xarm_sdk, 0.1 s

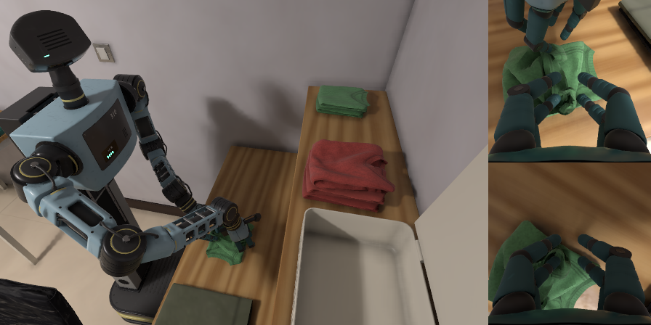R 542 -80 43, 26 14 -96, 39 -92 -2, 22, tips 19 -19 131, 19 19 131, -19 20 131, -19 -22 131. L 425 -71 48, 66 -27 -70, -39 -92 0, 21, tips 18 19 131, 19 -19 131, -19 -22 131, -19 19 131. Base. Camera 661 -608 921, -15 72 -67, 99 16 -5
right.set_servo_cartesian([541.8, -80.4, 42.9, -178.6, -17.0, 22.8])
right.set_gripper_position(165)
right.move_thumb(18.7, -18.9, 131.3)
right.move_index(18.6, 19.0, 131.2)
right.move_middle(-18.6, 19.8, 131.0)
right.move_ring(-18.6, -22.2, 131.3)
left.set_servo_cartesian([424.6, -71.1, 48.3, -179.7, -45.9, -22.9])
left.set_gripper_position(161)
left.move_thumb(18.3, 18.6, 130.8)
left.move_index(18.6, -18.8, 131.0)
left.move_middle(-18.6, -21.5, 130.9)
left.move_ring(-18.6, 19.2, 131.4)
base.move(0.0, 0.0, 0.0)

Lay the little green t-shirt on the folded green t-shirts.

right.set_servo_cartesian([540.4, -87.5, 42.1, -178.8, -16.8, 22.7])
right.set_gripper_position(166)
right.move_thumb(18.7, -18.2, 131.1)
right.move_index(18.6, 19.4, 131.3)
right.move_middle(-18.6, 19.8, 131.1)
right.move_ring(-18.6, -21.1, 131.2)
left.set_servo_cartesian([424.7, -77.5, 48.8, -179.8, -45.9, -23.0])
left.set_gripper_position(163)
left.move_thumb(18.2, 17.8, 130.7)
left.move_index(18.6, -18.9, 131.0)
left.move_middle(-18.6, -19.9, 130.9)
left.move_ring(-18.6, 18.8, 131.5)
